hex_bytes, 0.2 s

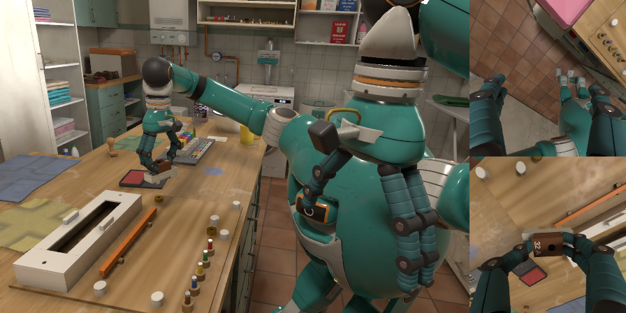R -181 324 760, 0 100 0, -62 0 -79, 39, tips 0 -28 145, 12 28 146, -12 28 146. L 140 193 288, 0 100 0, -46 0 89, 126, tips 0 75 145, 12 -74 147, -12 -74 147. Base. Camera 485, 2 36 93, 100 -5 0

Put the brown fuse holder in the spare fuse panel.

63D5E380080380A98DCE7800800800800800800800800800800800800800800800000800800800800800800800800800800800800
